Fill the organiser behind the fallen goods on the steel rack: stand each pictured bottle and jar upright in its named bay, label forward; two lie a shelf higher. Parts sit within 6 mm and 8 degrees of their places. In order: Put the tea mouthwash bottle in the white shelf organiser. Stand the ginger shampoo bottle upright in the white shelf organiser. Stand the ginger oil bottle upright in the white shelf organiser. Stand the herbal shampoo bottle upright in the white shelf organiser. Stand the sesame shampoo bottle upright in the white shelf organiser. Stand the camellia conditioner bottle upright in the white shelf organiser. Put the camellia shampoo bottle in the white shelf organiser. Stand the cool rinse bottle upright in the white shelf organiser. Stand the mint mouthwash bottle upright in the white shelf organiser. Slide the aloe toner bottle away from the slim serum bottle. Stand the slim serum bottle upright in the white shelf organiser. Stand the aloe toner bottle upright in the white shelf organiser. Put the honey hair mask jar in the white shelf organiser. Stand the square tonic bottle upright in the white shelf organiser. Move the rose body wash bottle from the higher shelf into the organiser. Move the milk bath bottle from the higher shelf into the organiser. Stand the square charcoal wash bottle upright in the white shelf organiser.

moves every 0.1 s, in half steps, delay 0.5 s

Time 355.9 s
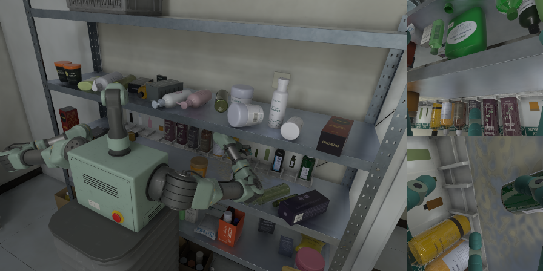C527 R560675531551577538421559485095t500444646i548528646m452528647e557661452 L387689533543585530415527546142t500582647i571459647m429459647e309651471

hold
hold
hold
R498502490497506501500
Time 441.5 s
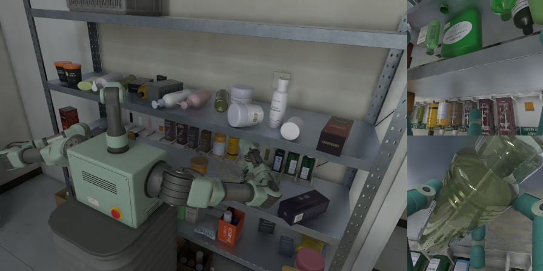C527 R576693504524597502458508590054t500453646i522518644m476518644e570653435 L384689536543585531415527545142t500582647i571459647m429459647e306651473

R500490500505506498500
R500486504509512499500
R501478513521526502500
R500472522533538505500
R500466530543548507500
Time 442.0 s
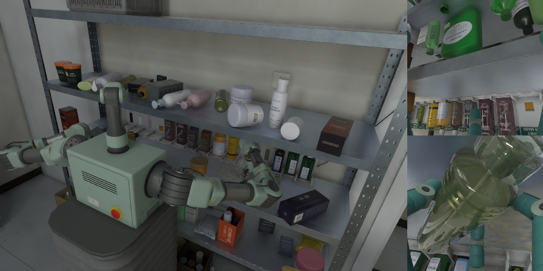C527 R576692504524597502458508590054t500452646i522517644m476518645e570653435 L384689536543585530415527545142t500582647i571459647m429459647e306651473

R501464535546552509500
R504464536547556511500e494522493
R506466537548556514500e492528492
R506466537550554516500e492528494
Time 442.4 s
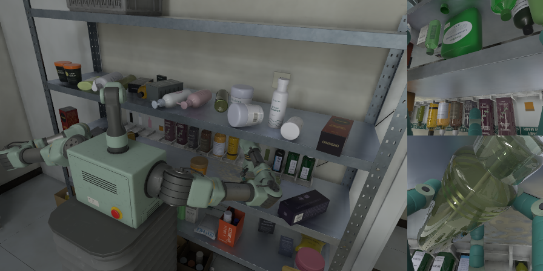C527 R576691506523597506465503594054t500452646i522517644m476517645e570652434 L384689536543585530415527545142t500582647i571459647m429459647e306651473

R508466538550554516500e494522493
R511462537549554518500
R513460536548552520500
R518458536549550523500i492472490
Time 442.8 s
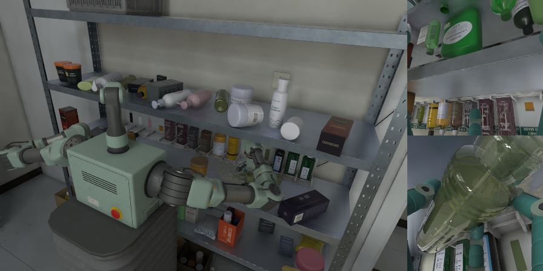C527 R577686513523594525496475597054t500452646i522516644m476517645e570654432 L384689536543585530415527545142t500582647i571459647m429459647e306651473

R518456534550548525500
R519456532549548527500
R520454530548548531500
R521456528549546533500
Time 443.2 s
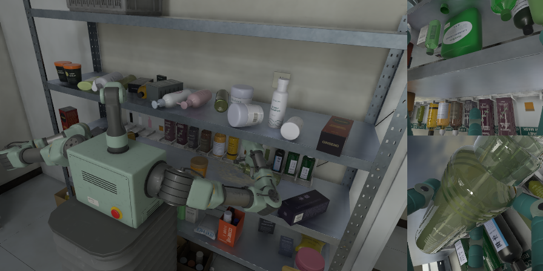C527 R579680521525586545532449580054t500451646i522516644m475516645e569659430 L384689536543585530415527545142t500582647i571459647m429459647e306651473

R522456526549544533500
R521458522548544535500
R522458520550542536500
R525460519549542538500
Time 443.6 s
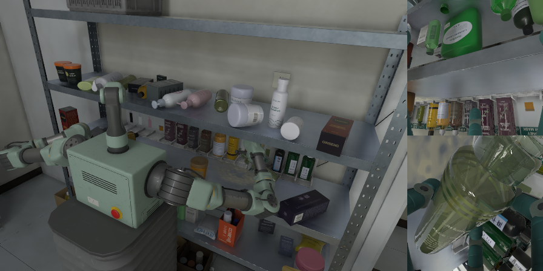C527 R583672529529572563565437543054t500451646i521516644m475515645e567664430 L384689536543585530415527545142t500582647i571459647m429459647e306651473

R525464519549540538500
R524468516547538537500
R522474514543534533500
R518480510533526525500
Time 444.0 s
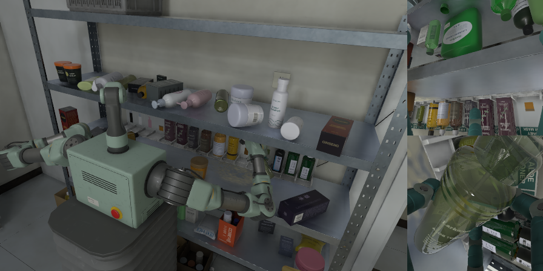C527 R586666534533560573583445508054t500451646i521516644m475515645e565668431 L384689536543585530415527545142t500582647i571459647m429459647e306651473

R510484506522516516500
R504490502511508509500
hold
hold
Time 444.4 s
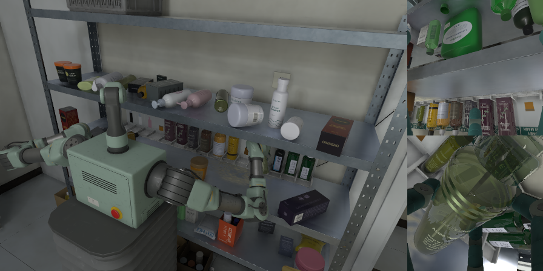C527 R591660538540545580591469472054t500451646i521516644m475515645e560674434 L384689536543585530415527545142t500582647i571459647m429459647e306651473

hold
hold
Ri494473490m511474489
R497492497
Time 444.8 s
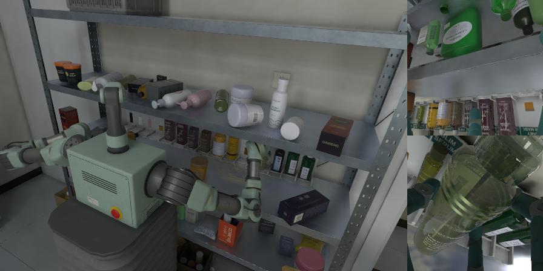C527 R594657540545537581589486457054t500451646i521516644m475515645e556678437 L384689536543585530415527545142t500582647i571459647m429459647e306651473

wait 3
R504500502504502502500
R511506511507506503500
R522514526513510505500
R531518539515512506500
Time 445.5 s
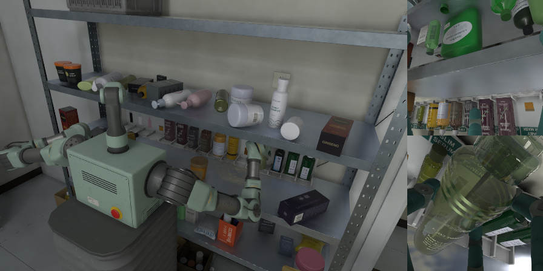C527 R594657540545537581589486456054t500451646i521516644m475515645e556678438 L384689536543585530415527545142t500582647i571459647m429459647e306651473

R535518545515510506500
R536516548511508505500
R532510544
R526504537504504502500
